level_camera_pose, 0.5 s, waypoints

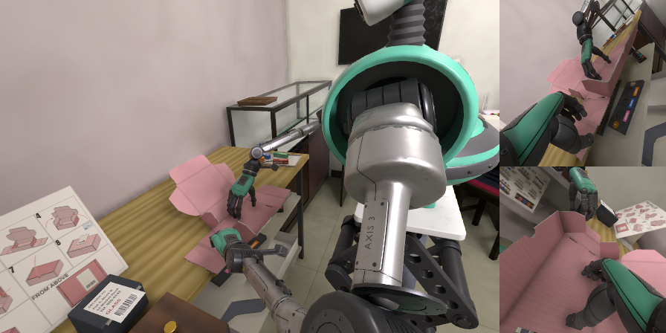R -73 547 804, -2 100 1, -63 -1 -77, 82, tips 15 -2 124, 21 93 126, 3 97 125, -12 96 122, -27 97 106. L -119 531 563, -30 89 35, 21 42 -88, 33, tips 15 -23 125, 21 -71 125, 4 -71 126, -13 -71 122, -27 -73 109. Base. Camera 563, -4 41 91, 99 10 0
R482637451498600501437499423082t500500500i500500500m500500500r500500500l500500500 L470633391470589535521542412033t500500500i500500500m500500500r500500500l500500500 B500500500

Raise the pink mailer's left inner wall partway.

R483641451499600501436500423081t500501500i500502500m501498501 L465636394468586540520548414052t500509500i500491501m500492500r500491500l500491500
